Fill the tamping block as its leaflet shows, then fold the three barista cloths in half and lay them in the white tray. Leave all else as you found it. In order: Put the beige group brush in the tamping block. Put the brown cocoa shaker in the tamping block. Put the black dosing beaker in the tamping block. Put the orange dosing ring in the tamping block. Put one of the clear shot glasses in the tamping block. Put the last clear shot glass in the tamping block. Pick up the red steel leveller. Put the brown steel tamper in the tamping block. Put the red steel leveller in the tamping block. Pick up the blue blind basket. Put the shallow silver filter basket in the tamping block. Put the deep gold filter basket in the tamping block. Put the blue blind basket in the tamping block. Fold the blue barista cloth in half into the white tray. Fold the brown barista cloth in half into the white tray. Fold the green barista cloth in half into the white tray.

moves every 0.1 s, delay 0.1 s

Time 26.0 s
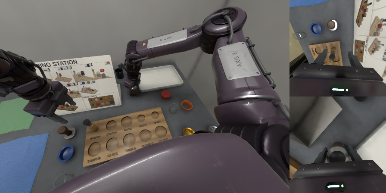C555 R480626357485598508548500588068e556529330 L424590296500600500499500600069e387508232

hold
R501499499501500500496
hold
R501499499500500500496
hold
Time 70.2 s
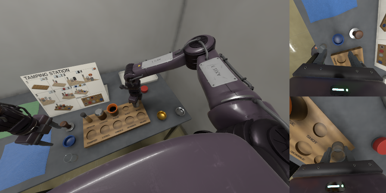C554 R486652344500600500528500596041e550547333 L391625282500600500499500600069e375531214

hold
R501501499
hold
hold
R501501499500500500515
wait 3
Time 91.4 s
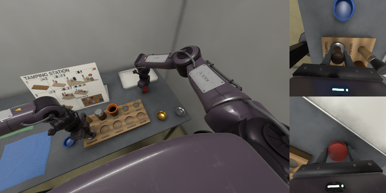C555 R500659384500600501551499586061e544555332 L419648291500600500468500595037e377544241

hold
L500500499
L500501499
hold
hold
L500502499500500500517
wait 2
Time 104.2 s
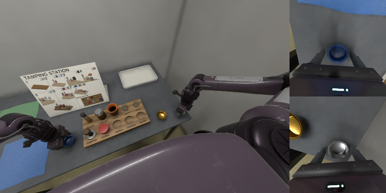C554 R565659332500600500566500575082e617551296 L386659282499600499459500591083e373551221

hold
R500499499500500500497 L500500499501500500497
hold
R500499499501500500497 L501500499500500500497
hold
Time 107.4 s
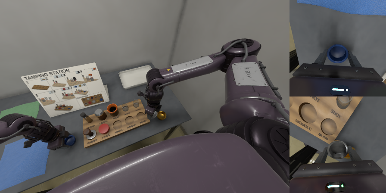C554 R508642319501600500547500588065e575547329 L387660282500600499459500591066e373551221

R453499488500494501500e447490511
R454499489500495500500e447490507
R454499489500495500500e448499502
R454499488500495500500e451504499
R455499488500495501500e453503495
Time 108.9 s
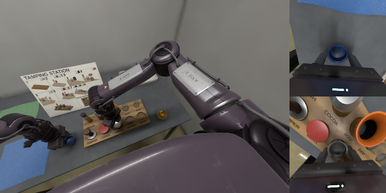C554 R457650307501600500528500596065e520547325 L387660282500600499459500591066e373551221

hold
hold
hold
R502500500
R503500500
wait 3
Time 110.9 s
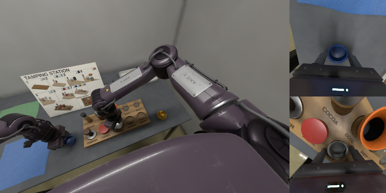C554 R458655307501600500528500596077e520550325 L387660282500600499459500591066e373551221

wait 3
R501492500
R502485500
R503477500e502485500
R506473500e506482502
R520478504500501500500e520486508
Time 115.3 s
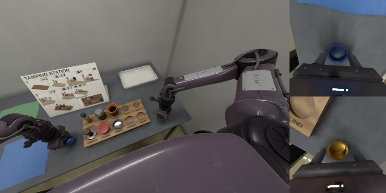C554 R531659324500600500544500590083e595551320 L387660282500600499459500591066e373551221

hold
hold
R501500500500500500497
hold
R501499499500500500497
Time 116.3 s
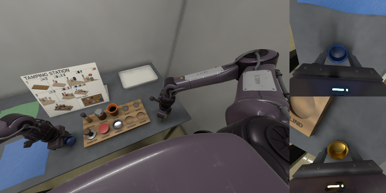C554 R531659324499600500544500590068e595551320 L387660282500600499459500591066e373551221

R500499500500500500497
hold
R501499499500500500497
hold
hold
R500500499500500500497
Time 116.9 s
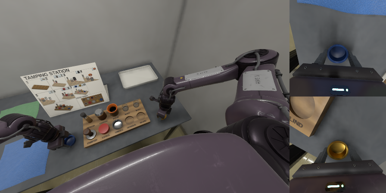C554 R531658324500600500544500590065e595551320 L387660282500600499459500591066e373551221

hold
hold
hold
R501492500
R501485500
R500477499
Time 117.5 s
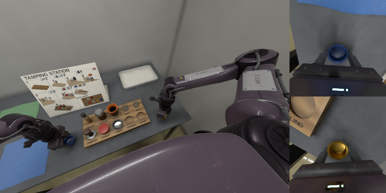C554 R531656324500600500544500590065e595550320 L387660282500600499459500591066e373551221

R496471498
R483472496500499500500
R468478494500497500500e471488518
R458488492500496499500
R453496491500496499500
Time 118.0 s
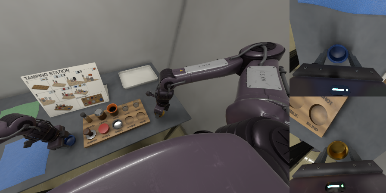C554 R520643323499600500541500591065e585544326 L386660282500600499459500591066e373551221

R451499490500496500500
R452499490500495501500
R453499490500495501500e450501510
R454499491500496500500e448499506 L501499499
R456499492500496500500
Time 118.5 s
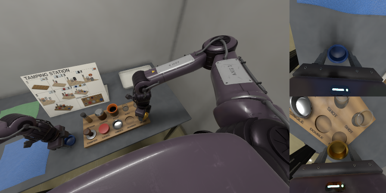C554 R493643317500600500533500594065e556545333 L387660282500600499459500591066e373551221

R461501492500496501500
R471506494
R482512496500498500500
R492513498
R499511499
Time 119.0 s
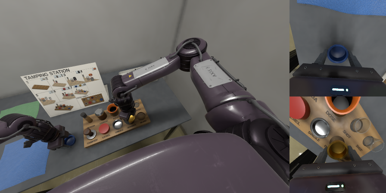C554 R477647314501600500528500596065e541549332 L387660282500600499459500591066e373551221

R502506500
hold
hold
hold
R501504499
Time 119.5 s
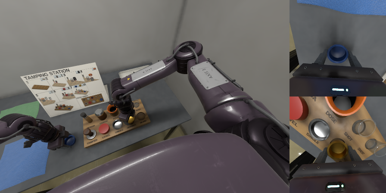C554 R476649315500600500528500596065e541550332 L387660282500600499459500591066e373551221

R501508499
R502509499
R502508500
R501505500501500501500
hold
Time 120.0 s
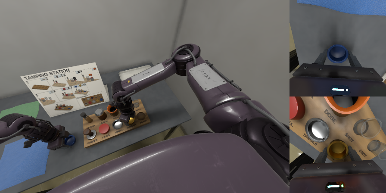C554 R476654315500600500528500596065e541553332 L387660282500600499459500591066e373551221

hold
hold
R501500499500500500511
hold
hold
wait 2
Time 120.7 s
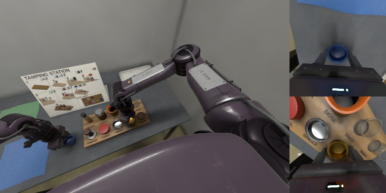C554 R476654314500600500528500596076e541553332 L387660282500600499459500591066e373551221

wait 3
R502496500 L501493499
R502492500 L501486500
R501488499e499491500 L502477499e500498499
R501485499e498493501 L502470499e500493493
R501482499e501490500 L501463499e500490490
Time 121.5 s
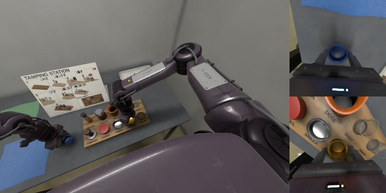C554 R476650314500600500528500596076e542550332 L387652282500600499459500591066e373549217

R502479500 L503458499
R505476503 L511457501500501500500
R510477506500499500500e510481500 L520461502500502500500
R516483512500497500500e513473499 L533474503500505500500
R522490517499496500500e516477498 L544487505500508500500
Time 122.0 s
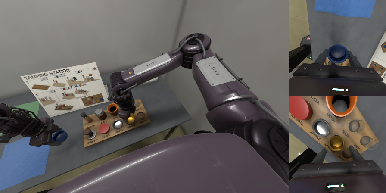C554 R480638318500600501526499597076e547539332 L396630283500600501463500593066e373544216

R525495519499495500500e522487499 L548495505499508500500e502485531
R525496520500495500500 L548499506500508500500e504482534
R525496519500496500500 L548500506500508500500e506487537
R525496518500496500497 L548500506500507500500e508492540
R525496519500495500497 L547500509500507499500e512493543
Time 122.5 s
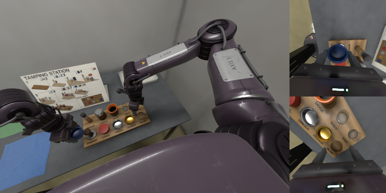C554 R492636327500600500518500598076e560534331 L419629286499600500476500597066e376537234

R525496519500495500500 L547501513500507499500e516494547
R525496519500496500500 L546502517500507500500e524487551
R524496519501496500500 L544503520501507500500e529488549
R525496519501496499500 L542503520501507500500e530495544
R524495519500496499500 L542502520500507499500
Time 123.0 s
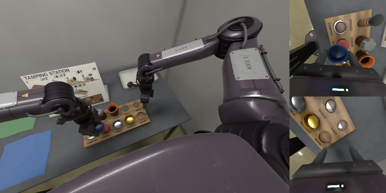C555 R505634338500600500509500600073e572532328 L443631295499600500490500599066e389532261

R524496518500495500500 L542503521500507499500
R524496518500495500500 L542503521500507500500
R524495519500496500500 L542503521500507500500
R524496518500496500497 L541503521501507499500
R524496518500495500497 L541503520501507499500
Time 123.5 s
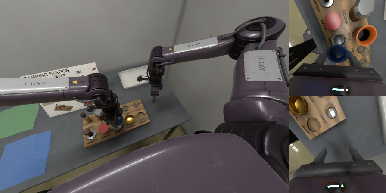C555 R518632349500600499500501600073e582532324 L467633308500600500503500600066e408535279

R523495518500495499500e509496495 L541503520501507500500
R523495518501496499500e506496496 L539503520501507500500
R522495518501496500500e507498496 L536503519500506500500
R521496517500496500500 L530506515500505500500
R520496515500496500500 L523510511501505499500
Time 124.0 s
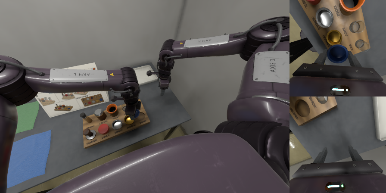C555 R531630360500600500492500600070e588531321 L489636319500600500516500599066e430538289

R517496513500497500500 L513516507
R514496511500497499500 L506520502
R511497509 L501521499
R509498507501498500500 L500520499500500500500
R507498504 L499516499
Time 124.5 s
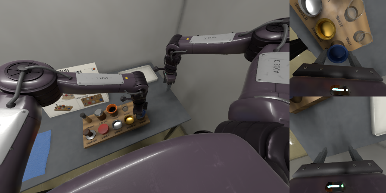C555 R540629368500600499486501599070e590531320 L494646322500600500519500598066e435544291

R505498502 L500512498
L500506499
R500499499
hold
hold
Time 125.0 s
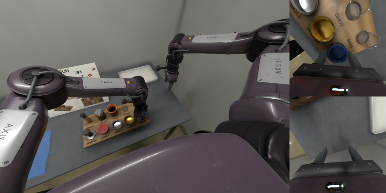C555 R542628369500600500485500599070e590531319 L494651322500600500519500598066e436546291

hold
hold
R499499498 L499499498
hold
R499498498
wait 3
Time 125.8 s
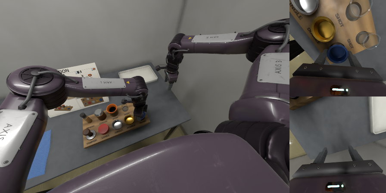C555 R542628369500600500485500599070e590531319 L494650322500600500519500598066e436546291

L499503498
L499507498
L499509498
L499508499
L500505499
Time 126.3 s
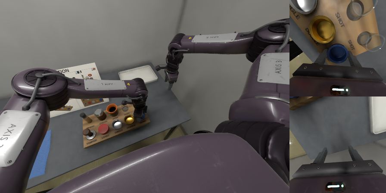C555 R542628369500600500485500599070e590531319 L494654322500600500519500598066e436548291

hold
hold
hold
L499499499500500500512
hold
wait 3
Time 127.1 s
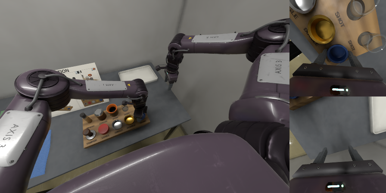C555 R542628369500600500485500599070e590531319 L494655322500600500519500598078e437549291

hold
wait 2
R498499497500499500500 L499492498
R497498496500499500497 L499484498
R497497496500499500500 L499476499
R497497495500499500500 L500469499
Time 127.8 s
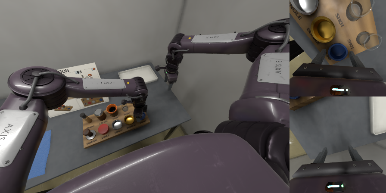C555 R541628368500600500484500599070e590531319 L494649322500600500519500598078e435545291

R496497494500498500500 L500460498
R495496494500498500500 L498454498
R494495493500498500497 L493453497e492470493
R494495492500498499500 L486455496500499500497e489464489
R494495491501497499497 L473467493500495500500e478471486
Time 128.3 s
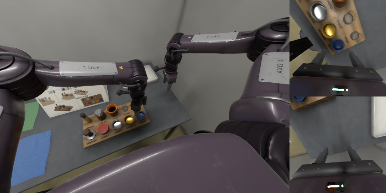C555 R538626365500600499480501598064e590530319 L491624321500600501519499598078e430529287

R493495491501497500500 L460481490500491500500
R492495490500497500497 L452492488500490500500
R491495490499497500500 L450498488500491500497
R491494489500496500497 L451500488499491500497
R492494489500496500500 L452499489499491500500
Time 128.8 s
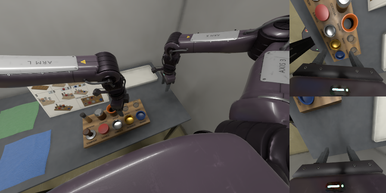C555 R534623360500600500474500596055e591529319 L466619316501600500501500600072e408524276

R493494489500497500497 L452499488500491501497
R492495490500497500500 L451500488500491501500
R493495491500497500500 L450500488500491500497
R493495491500497500496 L450500488500491500500
R494496492500498500500 L451499489500492500497e476502469
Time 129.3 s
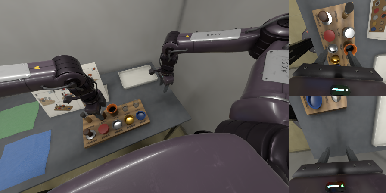C555 R531621356500600500468500595048e590528319 L439619310500600501484499599066e390526259

R495497493500498500500 L452499489500492500500e480502470
R496497494500498500500 L453500488500491500497e483503471
R496497494500498500500 L455500489500491501500
R497497495 L462499491500493501497
R498498496500499500497 L470499492500495500500
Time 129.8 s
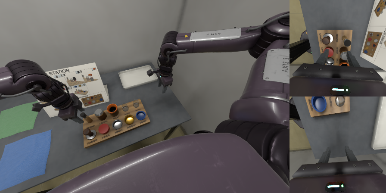C554 R528620353500600500465500594048e590527319 L414620305500600501468500595057e380528242

R498498497 L479499495500496500497
L487499496500497501500
R500499498 L494500497500499501497
L499500499
L500499499500500500497
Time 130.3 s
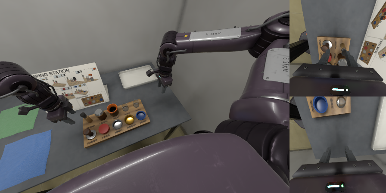C555 R528619352500600500464500593045e590527319 L407620303500600501465499594051e379529238

hold
hold
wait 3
L502500500500500500497
R501500500 L502500500500500500497
hold
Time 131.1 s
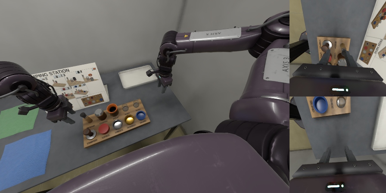C555 R528619352500600500464500593045e590527319 L408620303500600500465500594048e379529238

L500499499
L500499499500500500497
hold
hold
B500501500
B499506500
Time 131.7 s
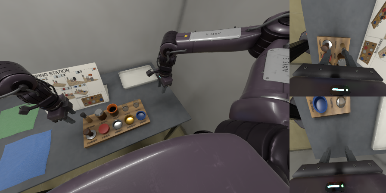C555 R528620353500600500464500593045e590527319 L407620303500600500465500594045e379529238

R500499498 B499513500
B498519501
B497525501
B497531501
B497537501
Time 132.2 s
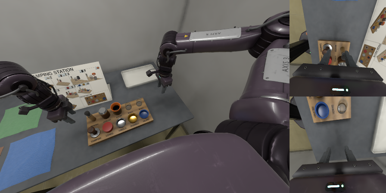C555 R527620352500600500464500593045e587527318 L407619303500600500465500594045e376529237

B496542502
B495547502
B495551501
B494555501
B494558502
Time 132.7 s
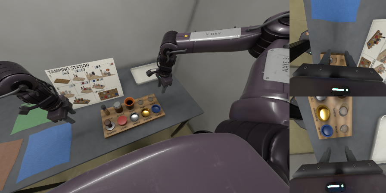C555 R528620352500600500464500593045e586527317 L407619303500600500465500594045e375529236

B494561502
B494563502
B493564502
B493565502
B493566502
